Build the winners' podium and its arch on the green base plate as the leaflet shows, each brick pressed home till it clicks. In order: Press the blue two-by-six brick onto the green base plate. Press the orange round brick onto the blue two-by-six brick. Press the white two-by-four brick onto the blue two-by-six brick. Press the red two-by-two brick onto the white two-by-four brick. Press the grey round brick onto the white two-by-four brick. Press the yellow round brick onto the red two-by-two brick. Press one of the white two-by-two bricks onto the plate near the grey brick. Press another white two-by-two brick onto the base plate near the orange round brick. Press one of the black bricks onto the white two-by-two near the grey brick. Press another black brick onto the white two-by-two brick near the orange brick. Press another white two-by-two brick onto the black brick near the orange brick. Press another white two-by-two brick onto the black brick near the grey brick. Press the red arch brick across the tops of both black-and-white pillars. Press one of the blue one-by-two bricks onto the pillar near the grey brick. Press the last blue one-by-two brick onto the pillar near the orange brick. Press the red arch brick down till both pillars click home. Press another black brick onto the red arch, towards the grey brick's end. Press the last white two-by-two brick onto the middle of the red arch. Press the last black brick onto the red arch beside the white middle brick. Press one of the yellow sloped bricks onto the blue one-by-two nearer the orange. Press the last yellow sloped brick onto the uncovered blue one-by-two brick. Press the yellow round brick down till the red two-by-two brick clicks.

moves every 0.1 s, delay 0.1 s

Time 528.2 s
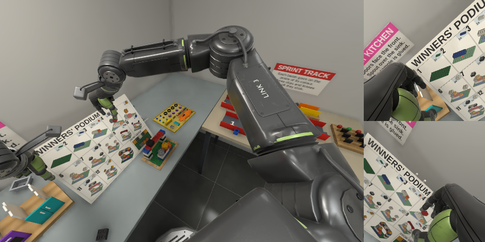C544 R429586346500600501409500541026t515518624i515575625m506543575r490541566l479539560e528527333 L395603297500600500581500441028t515483624i515424626m506456574r490460566l478461559e373554218

R501498498 L502498499
L503498499
hold
hold
hold
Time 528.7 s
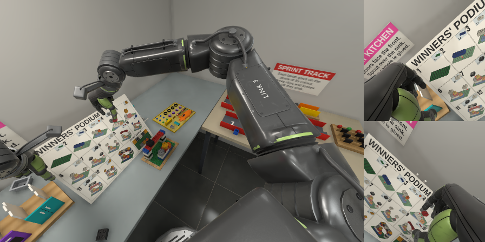C544 R429585346500600501409500540026t515518624i515575625m506543575r490541566l479539560e528527333 L395603297500600500581500441028t515483624i515424626m506456574r490460566l478461559e373554218

hold
R501511481500497500500e498499499 L484499485500501500500
R501523462500494500500e496500499 L466499470
R500527454500492500500e493504500 L459499463500502500500
R499527455500492500500e491506500 L459499463
